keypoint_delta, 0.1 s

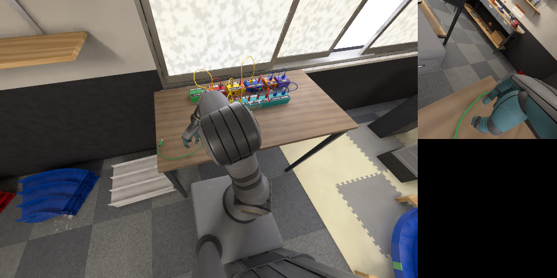R -75 549 316, 5 100 -7, -84 0 -54, 15, tips 13 20 104, 13 59 105, 5 37 62. Base. Camera 625, 0 85 53, 100 0 0

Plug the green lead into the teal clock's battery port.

R503505501513497499527497483t500500500i500500500m500500500 B500500500
